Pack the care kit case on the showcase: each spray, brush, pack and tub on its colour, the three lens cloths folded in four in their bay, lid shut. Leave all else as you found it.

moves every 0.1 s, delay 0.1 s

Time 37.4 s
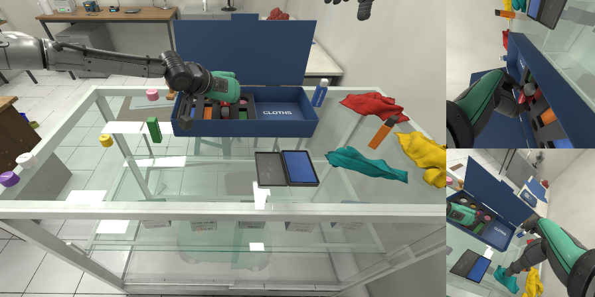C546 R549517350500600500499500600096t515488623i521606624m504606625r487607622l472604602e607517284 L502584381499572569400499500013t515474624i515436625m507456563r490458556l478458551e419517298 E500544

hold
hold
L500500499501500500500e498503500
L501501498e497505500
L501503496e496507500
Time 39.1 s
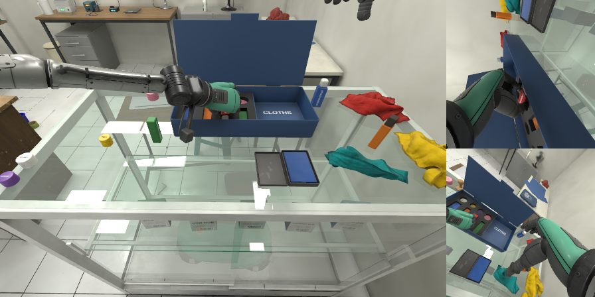C546 R549517350500600500499500600096t515488623i521606624m504606625r487607622l472604602e607518284 L502590379500571570400500500013t516474624i515436625m507455563r490457556l478458551e417523298 E500544

hold
hold
L500499499
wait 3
Lt500493498i501507498
Lt499500500i500501500
Lt500501500i500499500
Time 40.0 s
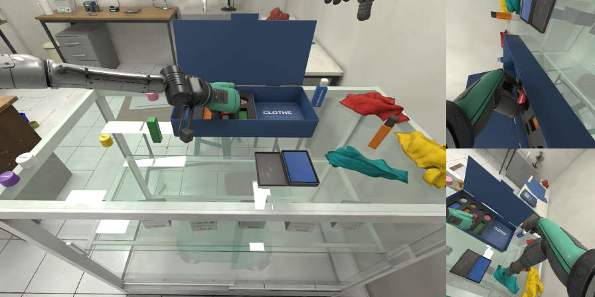C546 R549517350500600500499500600096t515488623i521606624m504606625r487607622l472604602e607518284 L502590379500571570400500500015t515475624i515435626m507455563r490457556l478458551e417523298 E500544

Lt500501500i500498500
Lt500502500i500498500
Lt500503500i500498500
Lt500504500i500494500m500501504r500501502l500501501
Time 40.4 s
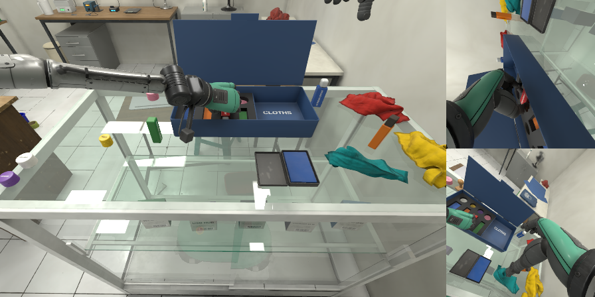C546 R549517350500600500499500600096t515488623i521606624m504606625r487607622l472604602e607518284 L502590379500571570400500500019t515478624i515432626m507455563r490457556l478458551e417523298 E500544

Lt500502500i500495500m500502507r500502506l501503503
Lm500502507r500500505l501502505
Lt500499500m500500506r500501503l501501503
Lm500500505r500500502l500500502
